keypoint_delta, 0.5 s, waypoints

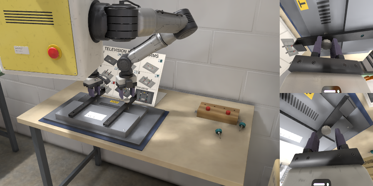R -74 606 1190, -1 100 0, 92 1 39, 48. L -256 637 1274, 0 100 0, -70 0 -71, 27. Base. Camera 1531, -1 45 89, 100 1 0

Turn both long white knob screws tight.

R499531500 L499502500520500519482500480 B500500500
